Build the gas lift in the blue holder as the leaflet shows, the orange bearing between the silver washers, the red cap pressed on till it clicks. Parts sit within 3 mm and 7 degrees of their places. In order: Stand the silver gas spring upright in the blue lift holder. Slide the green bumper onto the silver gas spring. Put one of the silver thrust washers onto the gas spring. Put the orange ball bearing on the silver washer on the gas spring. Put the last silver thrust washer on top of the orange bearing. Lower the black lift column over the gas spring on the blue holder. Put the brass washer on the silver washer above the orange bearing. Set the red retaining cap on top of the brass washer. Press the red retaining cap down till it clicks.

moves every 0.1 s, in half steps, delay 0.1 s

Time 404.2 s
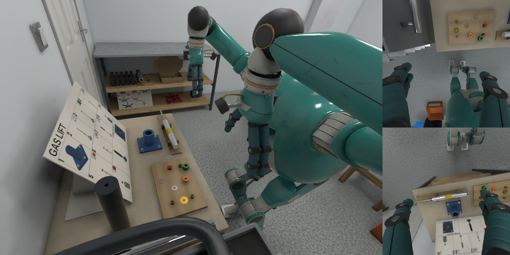C537 R508571422500600500522500402126t500425646i512574647m488574647e522526494 L533567326500600500477500597126t500575645i512426647m488426647e580528270

hold
R500496500 L500496500
R500484500e486508497 L500484500e488504497
R502468500500500502500e479506495 L502468500500500502500e480500496
R500458500e483492494 L500458500e482488498
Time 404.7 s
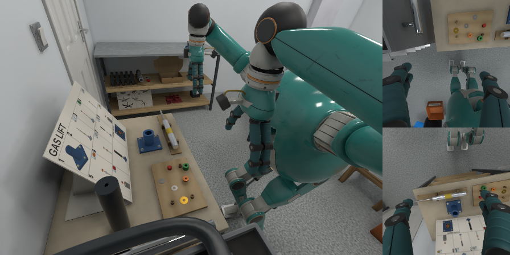C537 R508568422500600500522500402126t500425646i512574647m488574647e521527494 L533564326500600500477500597126t500575645i512426647m488426647e578528270

R502448500e488484491 L502448500e483480502
R502450500e492480492 L502450498e487478503
R500458500e495476495 L500458500500500502500e491474502
R500456500500500502500e497472495 L500456500e495468503
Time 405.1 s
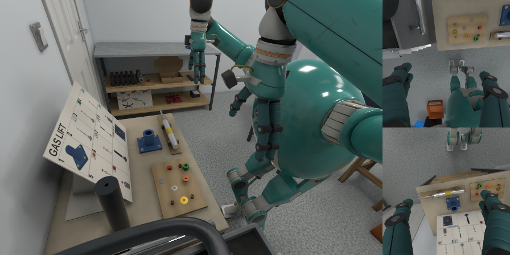C537 R508557422499600499522500402126t500425646i512574647m488574647e518524493 L534553326499600500477500597126t500575645i512426647m488426647e575525270

R502452500e499466496 L502452500e497464505
R502454500e503464495 L502452500e499462506
R500458500e503466495 L500458500e501464506
R500462500e505468495 L500462500e501466506
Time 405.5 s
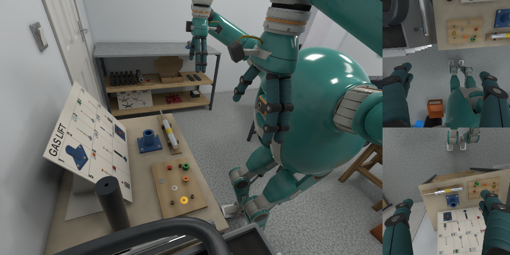C537 R509546422498600499522499402126t500425646i512574647m488574647e518517492 L534543326498600500477500597126t500575645i512426647m488426647e575517271

R500462500e505470495 L500462500e503468507
R500468500e505476495 L500468500e501474506
R498476500e504484493 L498476500e499482506
R496486499502500498500e506488493 L496484499500500498500e501484506
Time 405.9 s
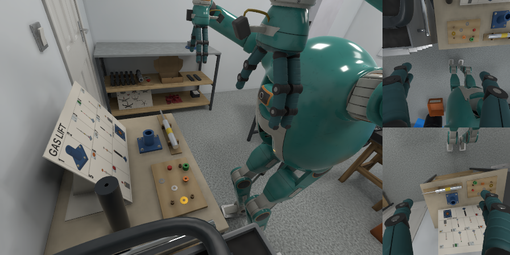C537 R509539422498600499522499402126t500425646i512574647m488574647e519511491 L534535326499600500478500597126t500575645i512426647m488426647e575510272

R496500499503500497500e501502494 L494500499e497498505
R496506499500500498500e498508498 L496506499500500498500e495506503
Re496510499
hold
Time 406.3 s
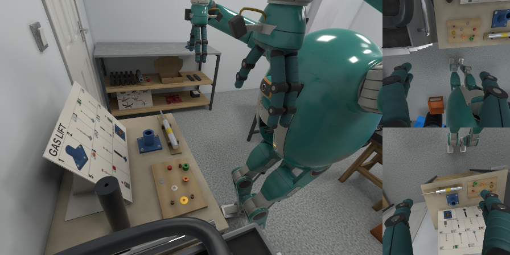C537 R508539422501600500522500402126t500425646i512574647m488574647e520510489 L533535326501600501477500597126t500575645i512426647m488426647e575510273

hold
hold
B501498501
B502493503
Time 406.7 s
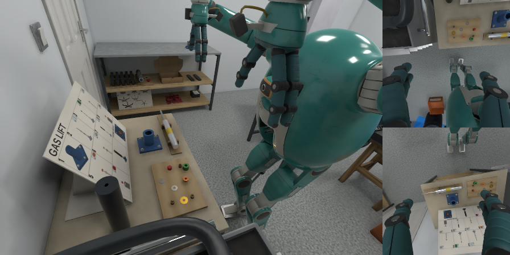C537 R508539422500600500522500402126t500425646i512574647m488574647e519510489 L533535326500600501477500597126t500575645i512426647m488426647e575509273

B504487504
B506482506
B508477508
B510473510
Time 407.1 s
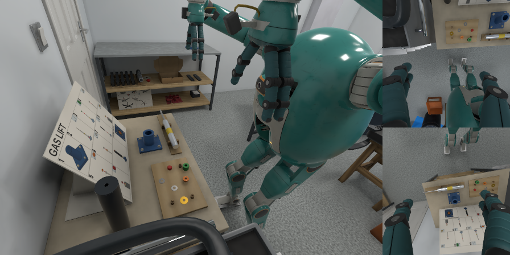C537 R504538426500600500524500403126t500425646i512574647m488574647e516510493 L531535330500600501476500597126t500575645i512426647m488426647e574509277

B511470511
B511468511
B511466512
B512465512
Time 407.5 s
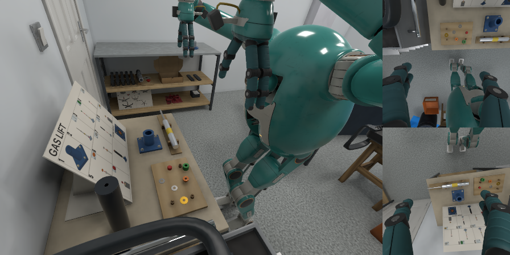C537 R495538434500600500527500404126t500425646i512574647m488574647e505510501 L526535340500600501473500596126t500575645i512426647m488426647e570509287

B512465513
B512466512
B512467512
B511470511
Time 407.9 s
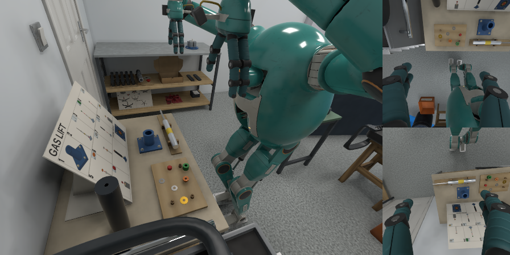C537 R485538443500600500531500405126t500425646i512574647m488574647e493510511 L519535350500600500469500595126t500575645i512426647m488426647e566509300

B509474509
B508477508
B506482507
B504487505
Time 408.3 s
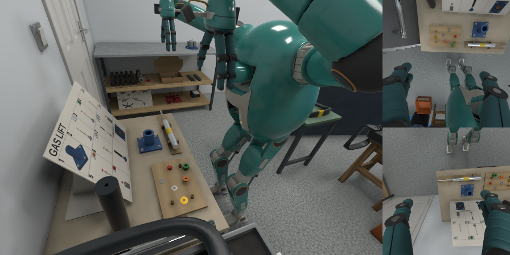C537 R478538450500600500533500406126t500425646i512574647m488574647e482510518 L514534358500600500466500594126t500575645i512426647m488426647e562509309

B503492503
hold
hold
hold
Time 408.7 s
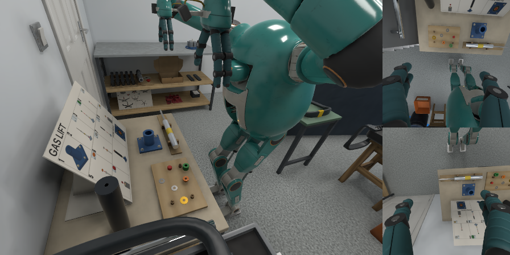C537 R476538451500600500534500406126t500425646i512574647m488574647e479510520 L513534360500600500466500594126t500575645i512426647m488426647e560509312

hold
hold
hold
hold
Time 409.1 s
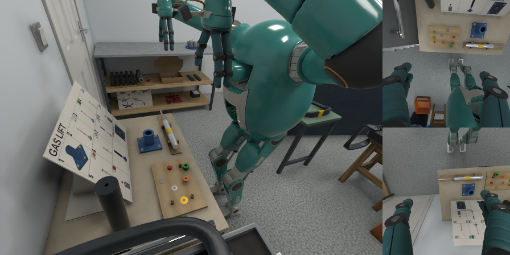C537 R476538451500600500534500406126t500425646i512574647m488574647e479510520 L513534359500600500466500594126t500575645i512426647m488426647e561509312

R500502498500498500500t500501500i500499500m500499500 L500504500t500499500i500501500m500501500
R502518492500488500500t500509500i500491500m500491500e500500500 L498520502500502498500t500491500i500509500m500509500e504500499
R504538484500478500500t500512500i500488500m500488500e500498500 L495538503501504496500t500488500i500512500m500512500e509496498
R505550479500470500500t500511500i500489500m500489500e500496498 L495552505501504494500t500489500i500511500m500511500e511496496
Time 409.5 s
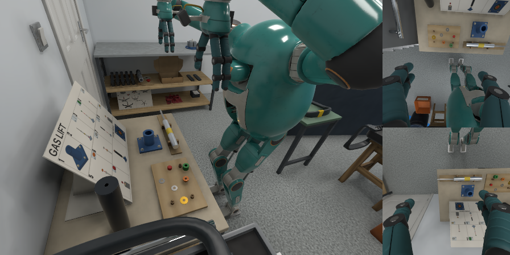C537 R476541450500600500540500408120t500431646i512568647m488568647e479510520 L513538360501600501467500594120t500569646i512432647m488432647e561509312

R506556475500466500500t500508499i500490499m500490499e495506493 L493564505502504492500t500492500i500511500m500511500e507498497
R506558475500464500500t500506500i500489500m500489500e491518488 L491568504502504492500t500494500i500511500m500511500e502502498
R506564475500464500500t500506500i500489500m500489500 L492572506504506491500t500494500i500511500m500511500e492518498
R506560475500464500500t500506500i500488500m500488500 L490570506504506493500t500494500i500511500m500511500e486528499
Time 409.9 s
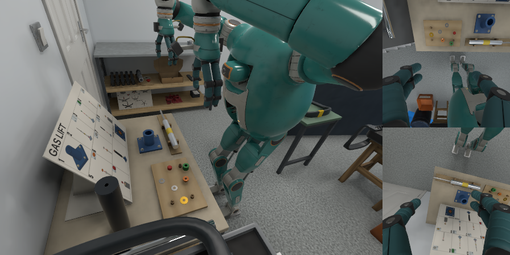C537 R477554444500600500562500422095t500442646i512554647m488554647e478512518 L511552361508600502470501595095t500559646i512446647m488446647e562509311

R506560475500464500500t500507500i500489500m500489500 L490572506502506492500t500493500i500511500m500511500e484532498
R506560475500464500500t500508500i500489500m500489500 L492574506502506492500t500492500i500511500m500511500e482536500
R506558473498464500500t500509500i500488500m500488500 L492572506502504492500t500492500i500511500m500511500e481534502
R506560475498464500500t500509500i500488500m500488500 L490572506502504492500t500491500i500512500m500512500e481534504
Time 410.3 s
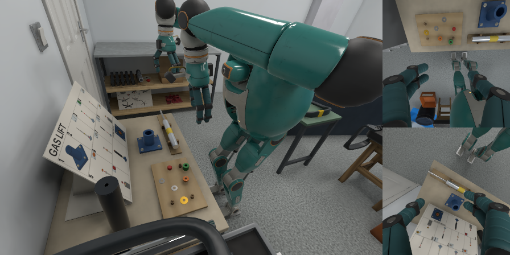C537 R479567439500600500582500442073t500450646i512540647m488540647e475519513 L510568362514599503474501597074t500550646i512459647m488459647e558516311

R506560475500464500500t500509500i500495500m500495500 L491572504502506492500t500491500i500512500m500512500e481536504
R506558475500464500500t500509500i500495500m500495500 L490570506504506493500t500491500i500505500m500505500e480536506
R508562475500464500500t500511500 L492572506502504492500t500489500i500506500m500506500
R506558475500464502500t500501499 L490570506502504492500t500488500
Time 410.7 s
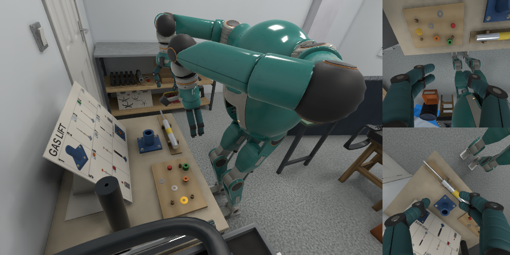C537 R480581433500600500594500467053t500461646i512532647m488532647e473527508 L508585363521598504478501598052t500539646i512470647m488470647e554524312

R506560475500464500500t500504499i500494499m500494499 L490572506502506492500t500498499i500503499m500503499
R506560475500464500500t500502500i500499500m500499500 L490572506502506492500t500496499i500505499m500505499
R506560473500464500500t500505499i500498499m500498499 L490572506502506492500i500501500m500501500
R506560473500464500500t500503500i500502500m500502500 L493572505502506492500t500493499i500503499m500503499
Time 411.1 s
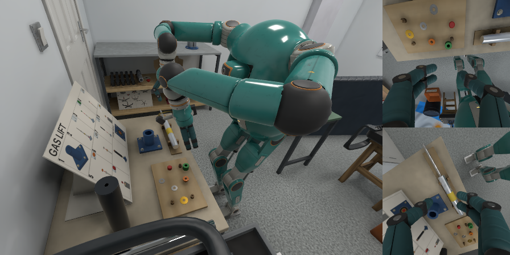C537 R481594427500600500600500495045t500466645i512528647m488528647e472535502 L506601365528596504482501598040t500532645i512475646m488475646e548533315

R506558475498464500500i500499500m500499500 L491570504503504495500t500492499i500504499m500504499
R505558477498464500500t500502500i500502500m500502500e505544479 L490566506503504495500t500498500i500498500m500498500
R505556477500466500500t500501500i500501500m500501500 L492560506501504494500t500501501
R505548479500472500500 L495548505501504494500
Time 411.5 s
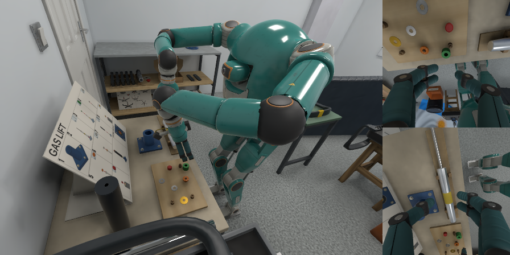C537 R482608421500600500597499522043t500469645i512529646m488529646e473544497 L505616366533594505486500599033t500526645i512476646m488476646e544543319

R504534484500480502500 L498534502
R504518493500490502500 L498516502500502500500
hold
L500500500
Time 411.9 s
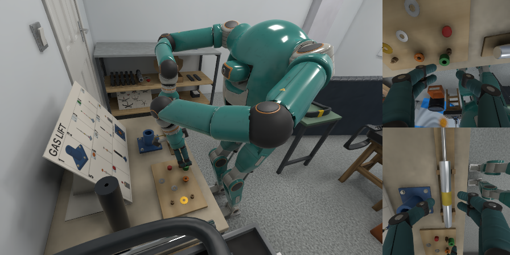C537 R483614418500600500594500535043t500469645i512529646m488529646e473548493 L504622367535593504488500599037t500528646i512474646m488474646e542547322

hold
R498504500
R498520498
R501538496500500498500t500502500i500498500m500498500
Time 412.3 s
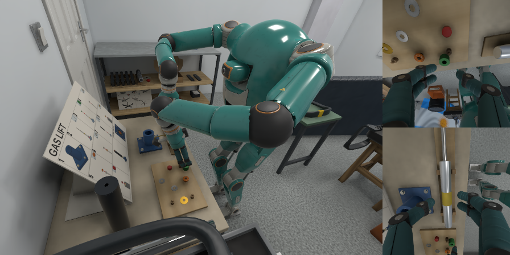C537 R483615418499600500594500534043t500469645i512529646m488529646e474548493 L504622367535593504488500599037t500528646i512474646m488474646e542547322

R501544496t500506499i500495499m500495499
R501544496t500502500i500499500m500499500
R500538500t500508499i500494499m500494499
R500532500t500502501i500497501m500497501
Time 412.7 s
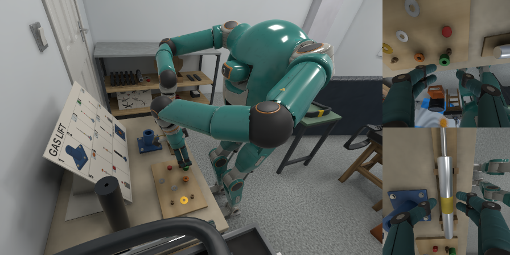C537 R483624418500600501594499534037t500473645i512526646m488526646e475554491 L504622367535593504488500599037t500528646i512474646m488474646e542547322

R500518500t500503501i500496501m500496501
R500506500t500503501i500497501m500497501
Rt500504500i500495500m500495500
Rt500505500i500494500m500494500
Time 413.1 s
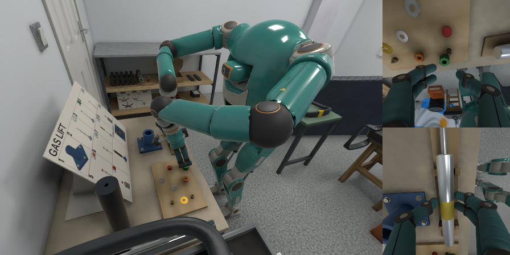C537 R483628418500600500594499534028t500477645i512522647m488522647e475556491 L504622367535593504488500599037t500528646i512474646m488474646e542547322

Rt500505500i500499500m500499500
R500500500498502500500t500505498i500495498m500495498
Rt500516493i500486495m500486495
Rt500526487i500478491m500477491
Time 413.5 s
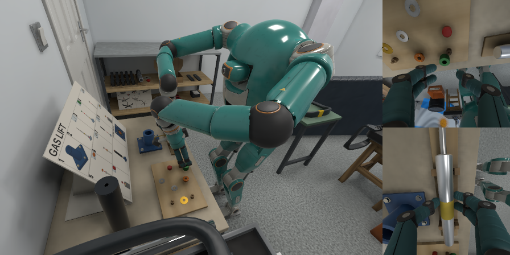C537 R483628418501600500594500534024t500480645i512521647m488521647e475556492 L504622366535593504488500599037t500528646i512474646m488474646e542547322

Rt500528485i500476490m500476490
Rt500528485i500476490m500476490
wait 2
R500472500 L501522494
R498446498502498502500 L502542490
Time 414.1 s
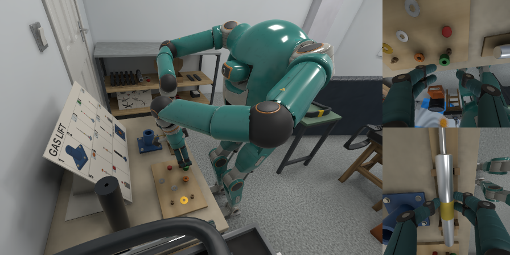C537 R483628418501600500594500534021t500482644i512520646m488520647e475556492 L504622367535593504488500599037t500528646i512474646m488474646e542547322

R493442494504492511500 L502544492
R494454492504486517500 L498536498t500495500i500503501m500503501
R490464490505480524500 L500522500i500504500m500504500
R488470489508478527500 L500508500t500495500i500505500m500505500
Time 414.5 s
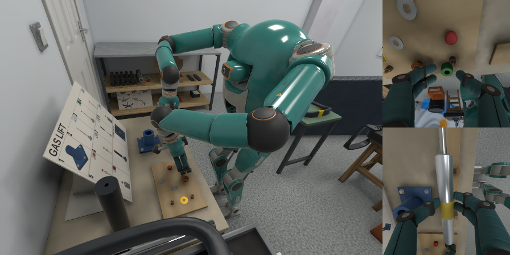C537 R482617417493600502592506539021t500482644i512520646m488520647e474550490 L504631365535593504488500599036t500527646i512474647m488474647e542552323

R490474490508478527500 Lt500495500i500505500m500505500
R490474490506476526500 Lt500495500i500505500m500505500
R490472490506476528500 Lt500495500i500505500m500505500
R490470490508476528500 L502502502502502500500t500495500i500505500m500505500
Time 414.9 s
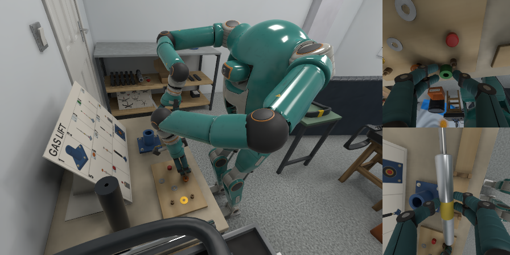C537 R479612415472596504581521555021t500482644i512520646m488520647e473544484 L504631365535593504488500599024t500520646i512477647m488480647e542552323

R490470491508478527500 Lt500495500i500505500m500505500
R492470492506478526500 Lt500500499i500505500m500500499
R492470490506476526500 Lt500501499i500505500m500500499
R492470492508476527500 Li500505500
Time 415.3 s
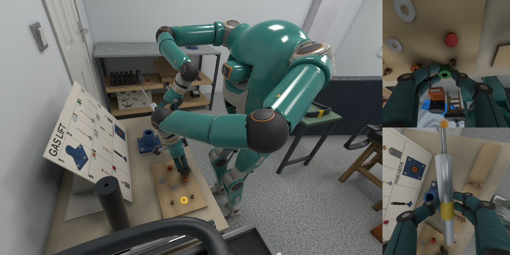C537 R476605413452588503564533570021t500482644i512520646m488520647e474538478 L504631365535594504489500599019t500517646i512481647m488482647e542552323

R494470492508478528500 Lt500499500i500501500
R494470492506478528500 Lt500495499i500502499m500503499
R494470492506476526500 Lt500492497i500504498m500505498
R492470492506476526500 Lm500505499
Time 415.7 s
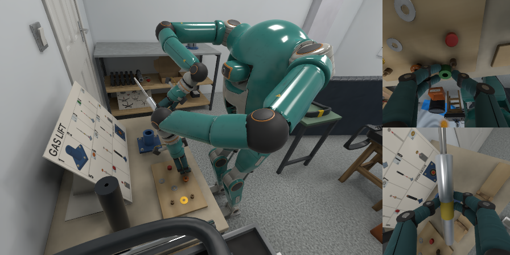C537 R474599411435576497542540582021t500482644i512520646m488520647e474533474 L504631365535594504489500599019t500518646i512482647m488482646e542552323

R492472492506478526500 Lt500494498i500505499
R493474494508478528500 Lm500505499
R493476494508478528500
R494476492506476526500
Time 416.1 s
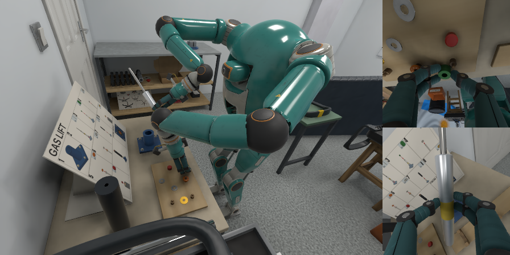C537 R472593409422561488518541589021t500482644i512520646m488520647e475528471 L504632365535594504489500599017t500516645i512482646m488482647e542552323

R493476494506476526500
R493478494506478526500
R492482492506478528500
R491484494508476528500
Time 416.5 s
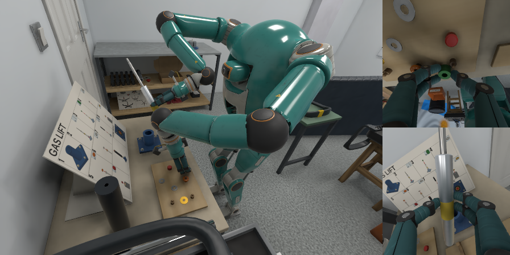C537 R470587407414545476493537593021t500482644i512520646m488520647e476523469 L504632365535594504489500599017t500516645i512482646m488482646e542552323

R491484494508476527500t500527487m500475489
R493486494506478526500
R493490494506478528500
R491494494506476528500
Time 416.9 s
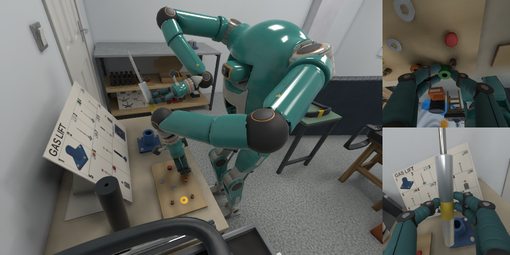C537 R468584405412528462470528591021t500482644i512520646m488520647e477519467 L504632365535594504489500599017t500516645i512482646m488482646e542552323

R489496493506476526500
R489498495506478526500
R489500493506478526500e500504498
R489502493506478526500e494516509
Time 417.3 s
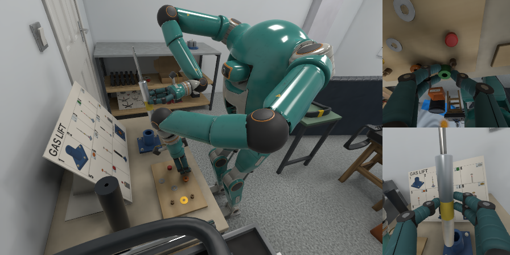C537 R466583404416512447449515585021t500482644i512520646m488520646e478518465 L504632365535594504489500599017t500516645i512482646m488482646e542552323

R491504496505482522500e489522520 Le496496501
R494504499505488515500e491522523
R496500499502494509500
Lt500497499i500503499
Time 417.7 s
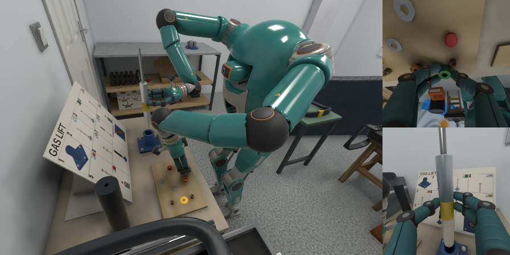C537 R464583402423501436436502577021t500482644i512520646m488520646e476522468 L504632365535594504489500599017t500516645i512482646m488482646e542551323

Li500504499
Lt500496499
R500502500 Lt500494498i500504499m500505498
R502516498498498502500e494530509
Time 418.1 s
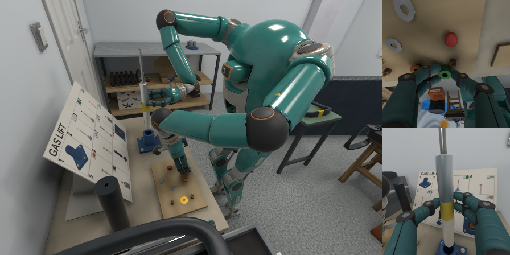C537 R464584402423500436436501577021t500482644i512520646m488520646e476522469 L504632365535594504489500599017t500517645i512482646m488483646e542551323

R505532497497498503500e490554516
R502536500e492558519
R500530500e495550521
R500532500e497550524
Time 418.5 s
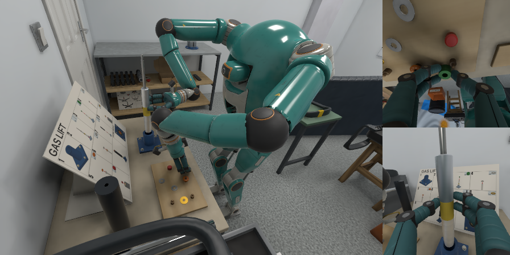C537 R465589402424499435435501576021t500482644i512520646m488520646e475531471 L504632365535594504489500599017t500517645i512482646m488483646e542551323

R500534500e499552524
R502542500e501556523 Lt500496499i500503500m500503499
R500544500e503558521 Lm500504499
R500544500e505556522 Lt500495498i500504499
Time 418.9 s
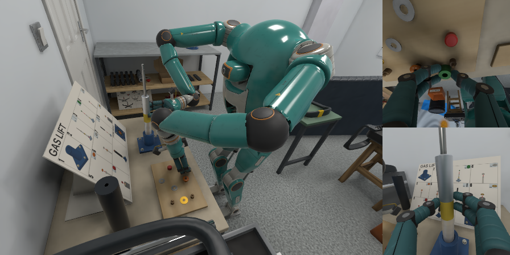C537 R465597402424498435435501576021t500482644i512519646m488520646e475543477 L504632365535594504489500599017t500517645i512482646m488483646e542551323

R500538502e508550520 Lt500494498m500505499
R502522502e505528513
R502506500
Lm500505498
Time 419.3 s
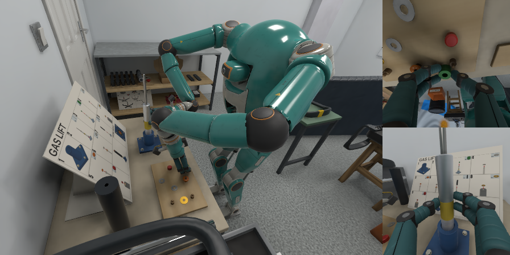C537 R465605402424498435435501576021t500482645i512519646m488519646e476553481 L504632365535594504489500599017t500517645i512483646m488483646e542551323

R500500500 Lt500495498
Rt500521491i500481493m500481493 Lt500494498
Rt500507497i500493498m500493498 L500492500
Rt500499500i500501500m500501500 L500482500
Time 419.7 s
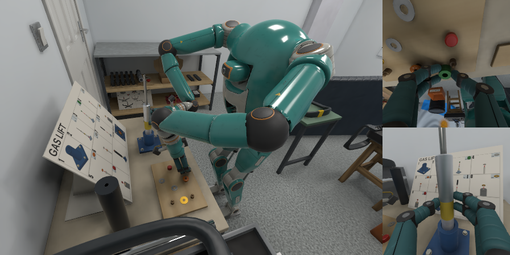C537 R465605402424498435435501576021t500481645i512519646m488520646e476553481 L504632365535594504489500599017t500517645i512483646m488483646e542551323

R502502502t500498500i500502500m500502500 L500470500t500495499m500504499
R507502506t500498500i500504500m500503500 L500462502t500496499i500502500m500503499
R521502517t500497500i500504500m500504500 L490442508500494498500
R536502531t500490500i500509500m500509500e501520523 L480420514500484498500
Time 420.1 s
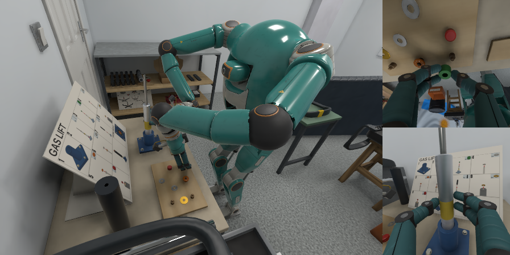C537 R465605402424498435435501576027t500478645i512522647m488522647e476553481 L504626365535594504489500599017t500517646i512482646m488483646e542548322

R549500544e504538546 L470408522500476500500i500503499
R558500552e510548556 L463406528500472500500
R560500553e514546548 L458404531500472500500
R557502548e516546547 L458404531500472500500
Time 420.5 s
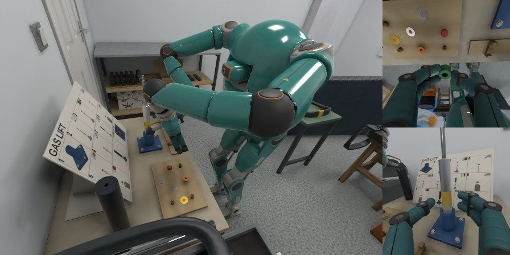C537 R476606411424499435435501576044t500469645i512530647m488530647e477560489 L498606370534594510473499596017t500517646i512482647m488483646e539540322

R544504539e518544547 L458406530502472500500
R533500528e518534539 L458406530502474500500
R517500514e511518523 L458404531500474500500
L458406533500474500500
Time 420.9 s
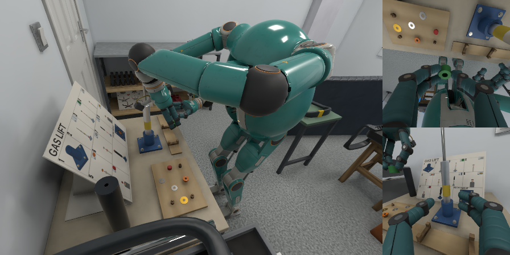C537 R486606420424499435435501576045t500469645i512531647m488531647e480569499 L488585377530594518453499588017t500517646i512482647m488483646e534530327

L456408533500476500500
R500500500 L453410534500478500500
L452410538500478500500
L451412542500478500500
